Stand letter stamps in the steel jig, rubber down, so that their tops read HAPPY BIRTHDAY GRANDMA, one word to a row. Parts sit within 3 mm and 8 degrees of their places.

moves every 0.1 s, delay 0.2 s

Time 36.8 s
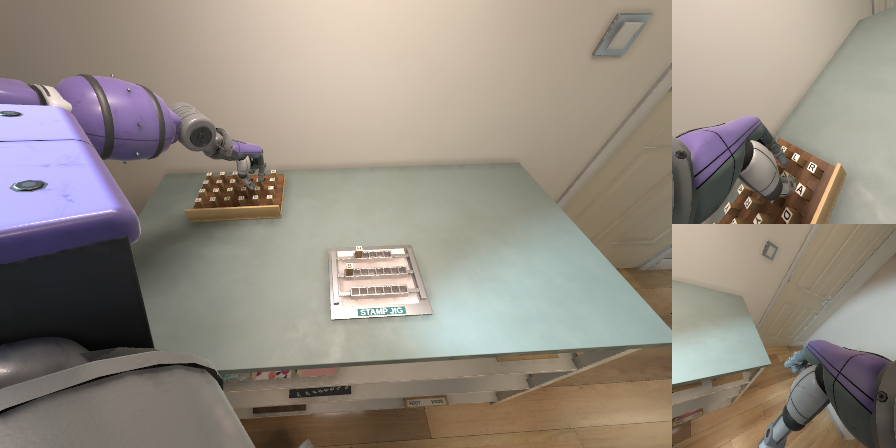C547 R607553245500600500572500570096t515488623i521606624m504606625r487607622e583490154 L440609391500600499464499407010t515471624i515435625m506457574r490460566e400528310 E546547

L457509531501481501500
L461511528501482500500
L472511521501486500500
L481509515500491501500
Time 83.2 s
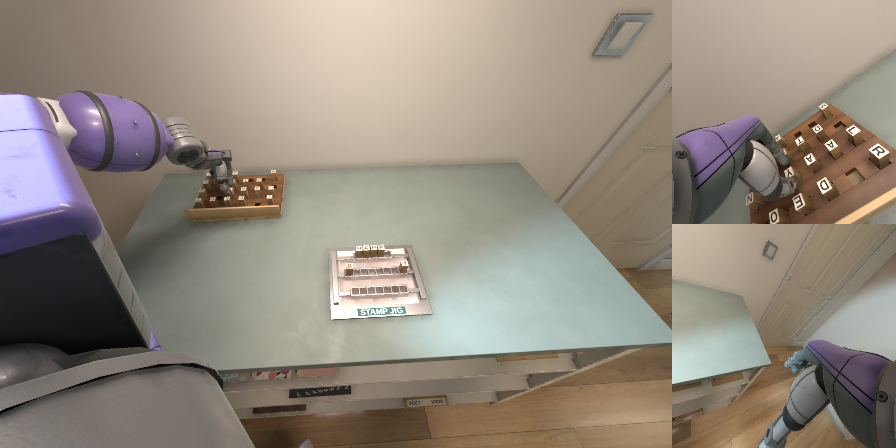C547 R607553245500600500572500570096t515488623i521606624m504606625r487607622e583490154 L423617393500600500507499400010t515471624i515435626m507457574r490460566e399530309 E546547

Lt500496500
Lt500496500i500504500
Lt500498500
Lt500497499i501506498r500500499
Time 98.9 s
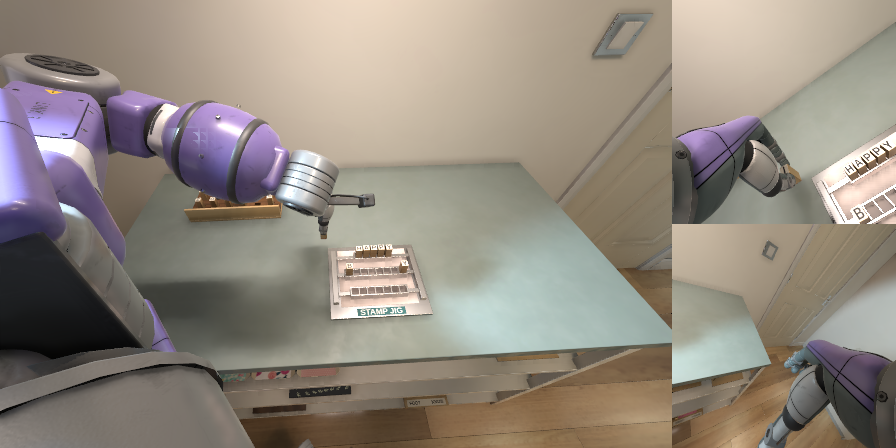C547 R606553245500600500572500570096t515488623i521606624m504606625r487607622e582490154 L496604341500600500506500400002t515466624i516442626m506456563r490458556e429536333 E546547

L521505484500500501500
L512503491
L505501496
L501500499
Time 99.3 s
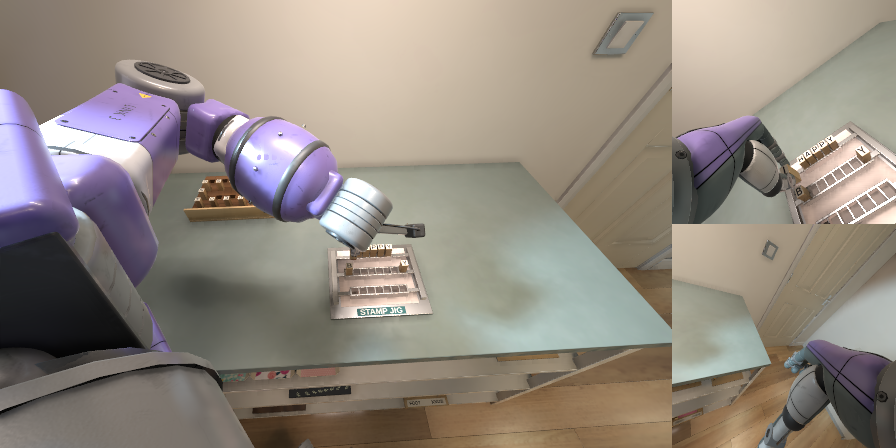C547 R606553245500600500572500570096t515488623i521606624m504606625r487607622e582489154 L508607331500600500505500400002t515466624i516442626m506456563r490458556e444540337 E546547

L500500500
hold
L500500500500499500500
hold
hold
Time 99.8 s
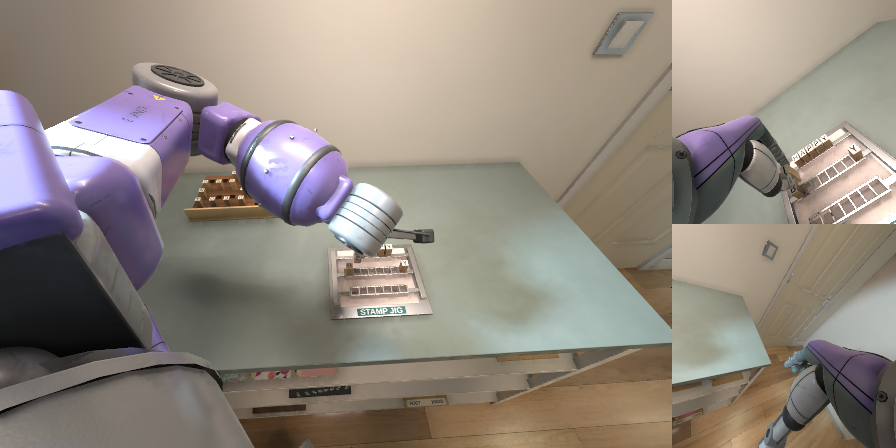C547 R606553245500600500572500570096t515488623i521606624m504606625r487607622e582489154 L509607331500600500505500400002t515466624i516442626m506456563r490458556e444540337 E546547

Lt502491497m500499499r499499500
hold
hold
L500503499
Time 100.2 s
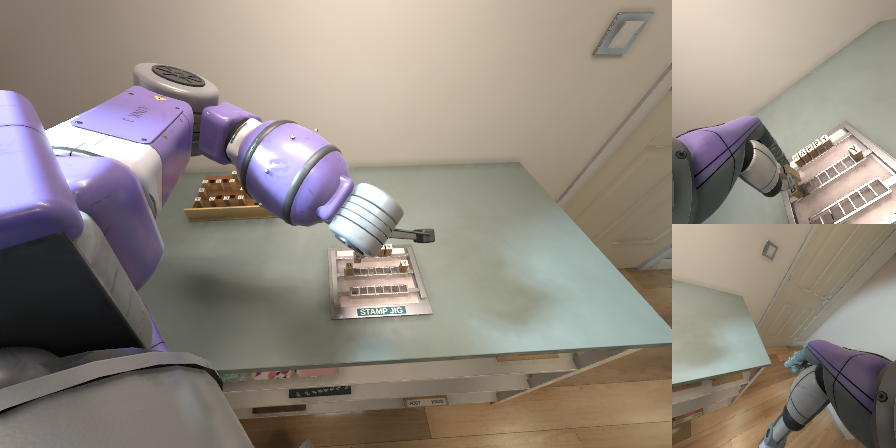C547 R606553245500600500572500570096t515488623i521606624m504606625r487607622e582490154 L509607331500600500506500400003t516466624i516442626m506455563r490457556e445540337 E546547

L501506498
L501511497
L500515498
L500516499
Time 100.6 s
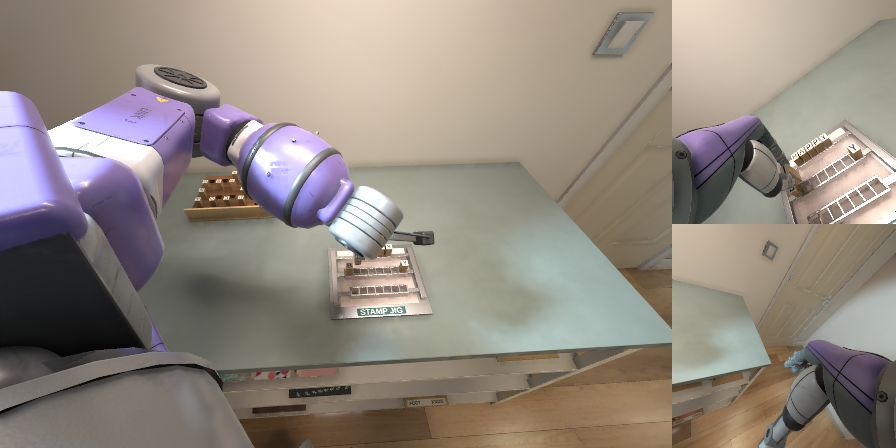C547 R606553245500600500572500570096t515488623i521606624m504606625r487607622e582490154 L509608330500600500506500400003t516466624i516442626m507455562r489457556e446541337 E546547

L500514500
L500512500
L500510499
L500510499e503501500
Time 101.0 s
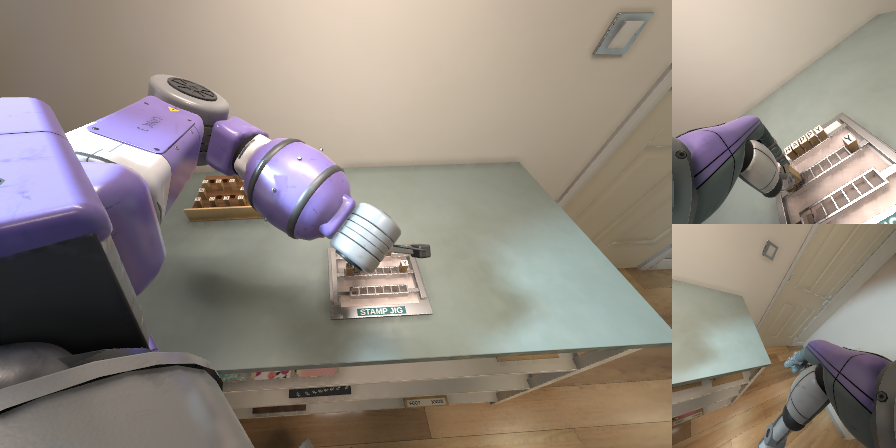C547 R606553245500600500572500570096t515488623i521606624m504606625r487607622e582490154 L509615330500600500506500400003t516466624i516442626m507455562r489457556e447544337 E546547

L500509500
L500506501
L500505500
L500502500
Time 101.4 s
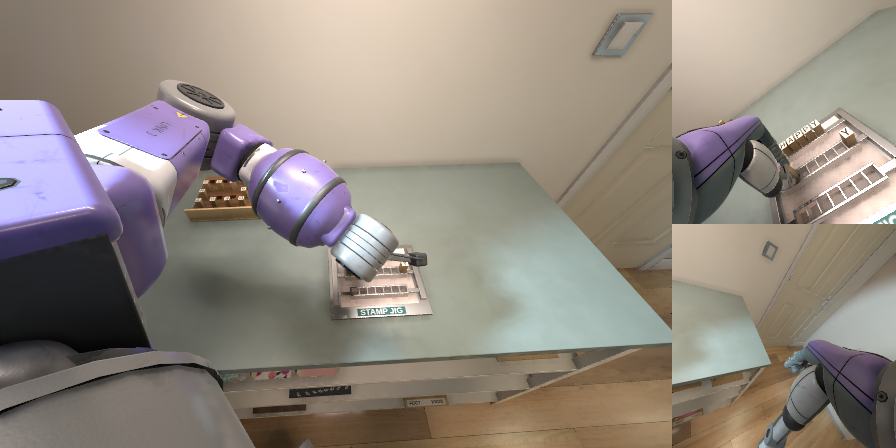C547 R607553245500600500572500570096t515488623i521606624m504606625r487607622e583490154 L509620330500600500506500400003t516466624i516442626m507455562r489457556e448546337 E546547

hold
hold
Lt501494498i501506498
Lt500498499i500502499
